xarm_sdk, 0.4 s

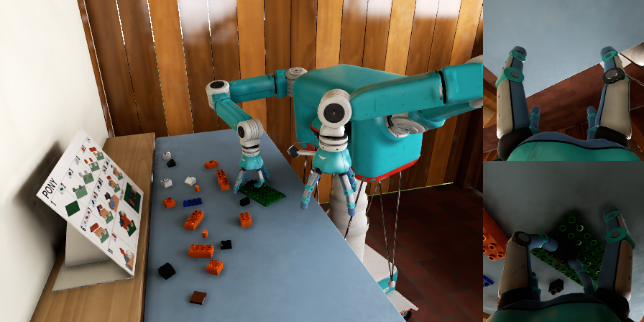R 368 -112 17, 1 -1 -100, -21 98 -1, 27, tips 0 -20 110, 76 0 121, 0 20 110, -83 0 119. L 399 341 210, 0 0 -100, 0 -100 0, 126, tips 0 73 123, 73 0 123, 0 -73 123, -73 0 123. Base. Camera 886 891 651, -39 -81 -43, -89 45 -5
right.set_servo_cartesian([367.8, -112.2, 16.6, -179.6, 0.3, -168.0])
right.set_gripper_position(179)
right.move_thumb(0.0, -20.2, 110.4)
right.move_index(75.6, 0.0, 121.5)
right.move_middle(0.0, 19.7, 110.4)
right.move_ring(-83.4, 0.0, 118.6)
left.set_servo_cartesian([399.0, 340.7, 210.5, 179.9, -0.3, -0.1])
left.set_gripper_position(850)
left.move_thumb(0.0, 72.7, 123.1)
left.move_index(72.8, 0.0, 123.1)
left.move_middle(0.0, -72.8, 123.1)
left.move_ring(-72.8, 0.0, 123.1)
base.move(0.0, 0.0, 0.0)

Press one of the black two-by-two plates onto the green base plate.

right.set_servo_cartesian([368.0, -112.1, 7.1, -179.6, 0.3, -168.0])
right.set_gripper_position(82)
right.move_thumb(0.0, -7.2, 101.8)
right.move_index(75.2, 0.0, 121.6)
right.move_middle(0.0, -1.3, 95.6)
right.move_ring(-85.5, 0.0, 116.6)
left.set_servo_cartesian([399.1, 340.7, 210.4, 180.0, -0.2, -0.1])
